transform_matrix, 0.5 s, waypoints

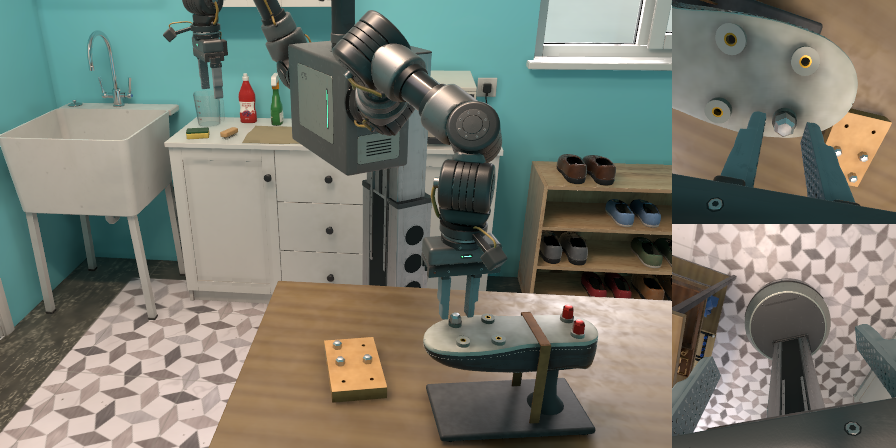R 382 -63 398, 0 0 -100, 0 -100 0, 110. L 239 772 194, 0 0 -100, 95 -32 0, 30. Camera 765 1437 726, -39 -82 -42, -90 44 -1
right matrix: 1.000 0.000 -0.001 0.382 0.000 -1.000 -0.001 -0.063 -0.001 0.001 -1.000 0.398; gripper: 0.110
left matrix: 0.324 0.946 0.001 0.239 0.946 -0.324 -0.002 0.772 -0.001 0.002 -1.000 0.194; gripper: 0.030

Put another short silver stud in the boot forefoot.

right matrix: 1.000 -0.001 -0.001 0.382 -0.001 -1.000 0.000 -0.064 -0.001 0.000 -1.000 0.398
left matrix: -0.625 0.780 0.004 0.257 0.780 0.625 0.000 0.741 -0.003 0.003 -1.000 0.221
